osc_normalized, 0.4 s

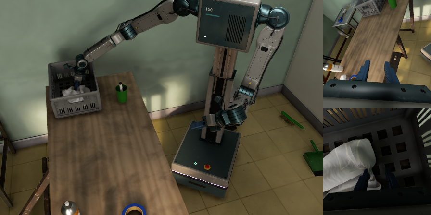R 301 -903 31, 18 -29 -94, -87 -50 -1, 39. L 620 19 310, 0 -77 -64, -70 46 -55, 36. Camera 1558 217 1298, -68 -27 -68, -37 93 0

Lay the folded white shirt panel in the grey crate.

[-0.056, -0.041, -0.001, 0.001, 0.008, 0.001, -0.13, 0.001, 0.002, -0.001, 0.000, 0.000, 0.000, 0.35]
